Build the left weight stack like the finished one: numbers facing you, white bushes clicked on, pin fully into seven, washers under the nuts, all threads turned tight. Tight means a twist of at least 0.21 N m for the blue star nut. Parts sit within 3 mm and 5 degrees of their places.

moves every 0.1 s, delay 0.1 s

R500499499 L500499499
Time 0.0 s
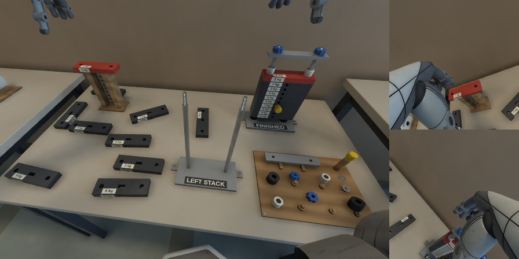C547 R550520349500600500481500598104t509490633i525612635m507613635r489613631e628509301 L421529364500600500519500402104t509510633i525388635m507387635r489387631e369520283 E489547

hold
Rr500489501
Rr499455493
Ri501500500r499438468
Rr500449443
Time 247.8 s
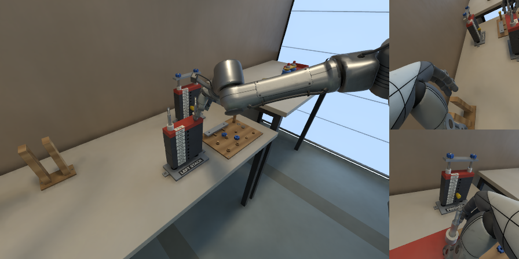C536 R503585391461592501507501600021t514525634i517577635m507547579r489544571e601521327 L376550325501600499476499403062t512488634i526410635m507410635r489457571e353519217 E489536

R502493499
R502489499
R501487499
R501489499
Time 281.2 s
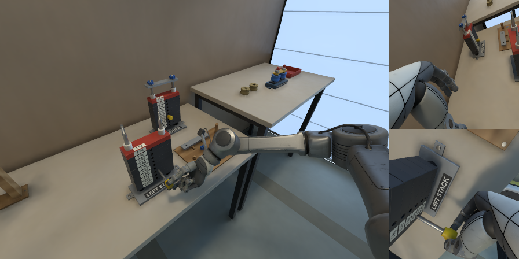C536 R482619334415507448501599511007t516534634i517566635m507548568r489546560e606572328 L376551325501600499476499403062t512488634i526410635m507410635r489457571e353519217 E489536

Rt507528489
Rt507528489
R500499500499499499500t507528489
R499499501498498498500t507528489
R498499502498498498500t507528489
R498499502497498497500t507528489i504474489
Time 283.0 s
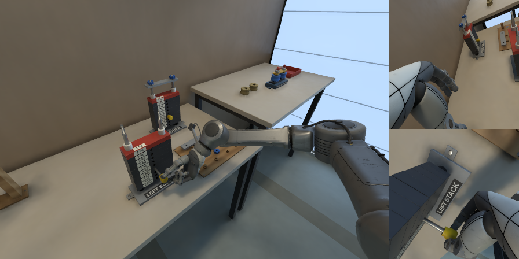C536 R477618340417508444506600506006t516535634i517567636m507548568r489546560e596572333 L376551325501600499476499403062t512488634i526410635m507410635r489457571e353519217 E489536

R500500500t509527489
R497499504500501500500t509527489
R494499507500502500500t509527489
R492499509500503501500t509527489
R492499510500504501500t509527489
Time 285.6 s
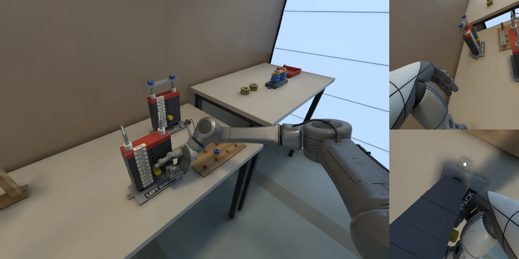C536 R469618349413508452506600506024t514523634i516579635m507547579r489543570e590573335 L376551325501600499476499403062t512488634i526410635m507410635r489457571e353519217 E489536

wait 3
R502499498
R508499492
R515499485
R523497479
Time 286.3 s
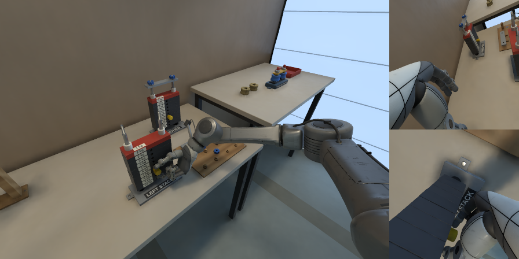C536 R470618347413508452506600506024t514523634i516579635m507547580r489543571e592572335 L376551325501600499476499403062t512488634i526410635m507410635r489457571e353519217 E489536

R529492480
R537482493e531486487
R542474507e531481486
R545469515e530479485
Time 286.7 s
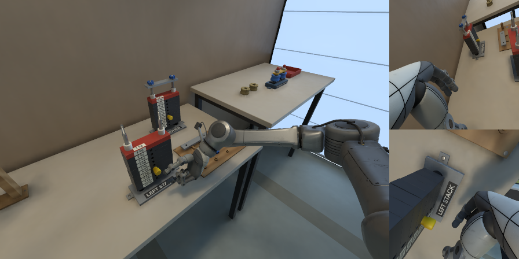C536 R481615341412508453506600506024t514523634i516579635m507547580r489543571e603569330 L376550325501600499476500403062t512488634i526410635m507410635r489457571e353519217 E489536

R545468517e528481484
R544468518e525482484
R544467518500499501500e521483485
R544467517e519483485 Le500498503
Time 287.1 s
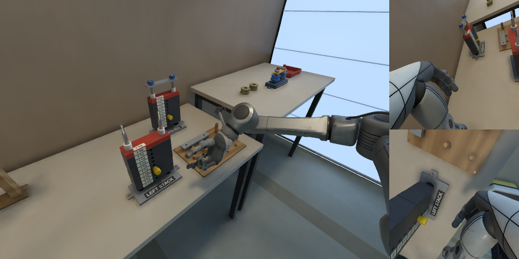C536 R500602348412508453507600506024t514523634i516579635m507547580r489543571e616560323 L376550325501600499476499403062t512488634i526410635m507410635r489457571e352519217 E489536

R543468517e517483488
R541470516
R537471515
R529479511
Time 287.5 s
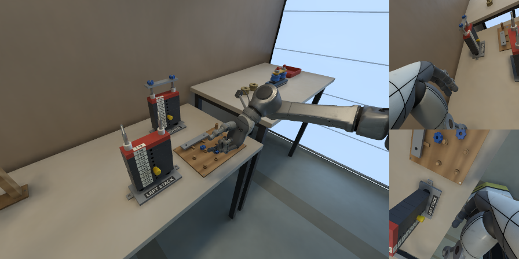C536 R517590355413508452506600506024t514523634i516579635m507547580r489543571e623553317 L376550325500600499476500403062t512488634i526410635m507410635r489457571e352519217 E489536

R519486507
R509493503
hold
R500499499
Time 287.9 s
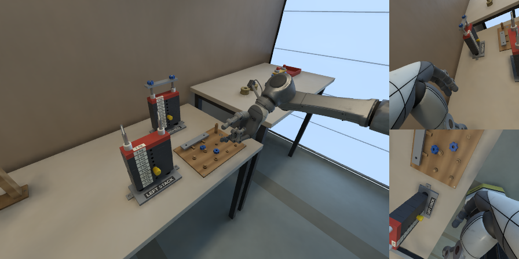C536 R526584359413508452506600506024t514523634i516579635m507547580r489543571e626550314 L376550325500600499476499403062t512488634i526410635m507410635r489457571e352519217 E489536

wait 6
Rt499496501i501506501m499500506
Rt497485502i502517502m498505525
Rt496475501i505525501m498531547
Rt496474498i508525498m501556545
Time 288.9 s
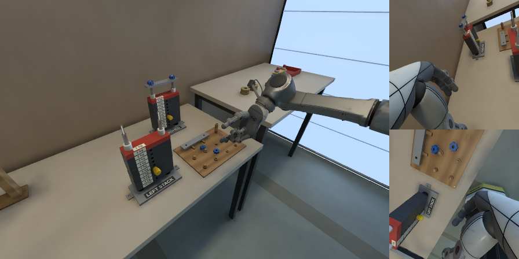C536 R526584359413508452506600506042t512513636i518592637m505549599r489543571e626550314 L376550325500600499476499403062t512488634i526410635m507410635r489457571e352519217 E489536

Rt497482497m501552525
Rm501535506
R500499499m501515500
Rm500507500
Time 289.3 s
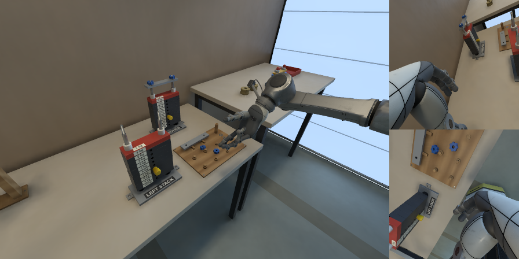C536 R526584359413508452506600506103t509490633i525612635m506606635r489543571e626550314 L376550325500600499476499403062t512488634i526410635m507410635r489457571e352519217 E489536

hold
R497497501499502501500
R490491505496506503500
R481482511493512506500e496498504
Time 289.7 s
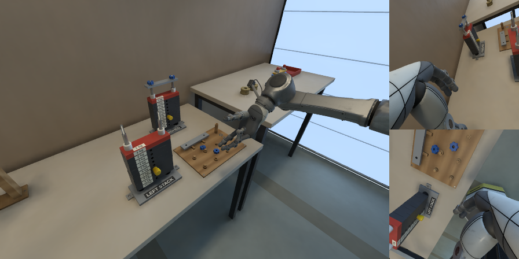C536 R525583360412506454505600504104t509490633i525612635m507613635r489543571e625550315 L376550325500600499476499403062t512488634i526410635m507410635r489457571e352519217 E489536

R474472518488518509500e494497506
R468464526482524511500e492498508
R465457534476529514500e489497510
R466454541468533516500e489498510
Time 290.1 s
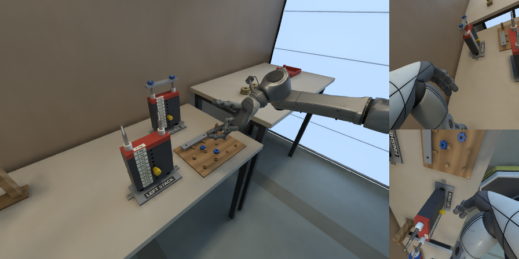C536 R513571370403487480490598484104t509489633i525612635m507613635r489543571e622549318 L376551325500600499476499403062t512488634i526410635m507410635r489457571e352520217 E489536

R470452548460536518500e487497511
R475457554452538520500e485495512
R481468557444538521500e485496512
R488483557438538521500e484495512
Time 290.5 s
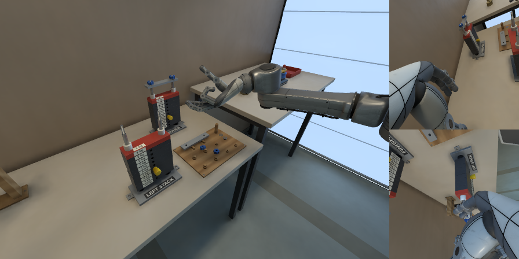C536 R502553390411470534456575451104t509489633i525612635m507613635r489543571e618547321 L376551325500600499476499403062t512488634i526410635m507410635r489457571e352519217 E489536

R493500552433537521500e483494512
R496517543429537520500e482493512
R497534529428536519500e481493512
R499544515430536517500e481491511
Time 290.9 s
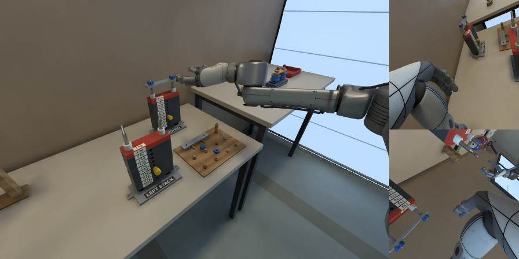C536 R499554414449511585415502448104t509489633i525612635m506613635r489543571e611543326 L376550325500600499476499403062t512488634i526410635m507410635r489457571e353519217 E489536

R506545504436535513500e484488508
R515538496445535507500
R521532489452534503500
R522526482458531500500e491479501
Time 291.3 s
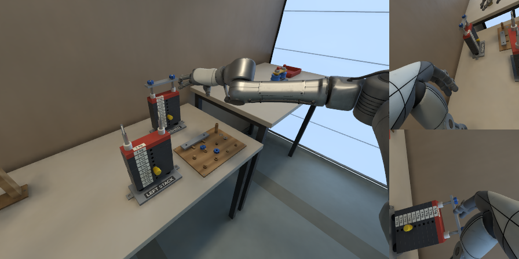C536 R502574417479577561408464514104t509489633i525612635m506613635r489543571e605538329 L376550325500600499476499403062t512488634i526410635m507410635r489457571e353519217 E489536

R520522478464527499500e491480501
R517517476470524497500e491482501
R514513478476519497500
R511508482482514497500
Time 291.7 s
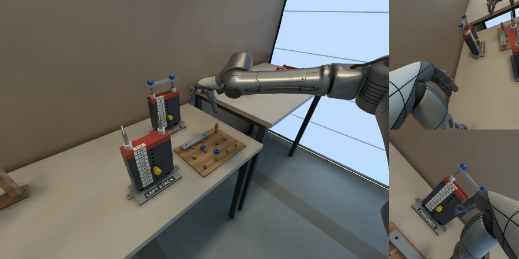C536 R511585408496598518424485563104t509489633i525612635m506613635r489543571e603531329 L376550325500600499476499403062t512488634i526410635m507410635r489457571e353519217 E489536

R508505487489509498500
R504501493495504499500
hold
hold
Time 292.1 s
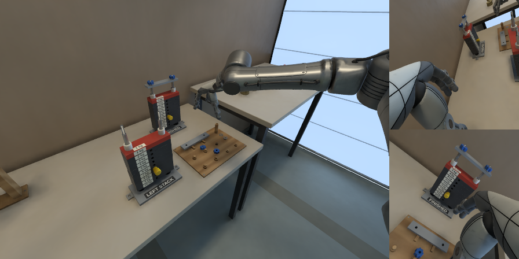C536 R514588402500600500434499575104t509489633i525612635m506613635r489543571e602529329 L376550325501600499476499403062t512488634i526410635m507410635r489457571e353519217 E489536

hold
hold
R498507502t501504501i500496500m500497500
R495517505t501508501i500493500m500494500
R491530508t502510500i500491500m500491500
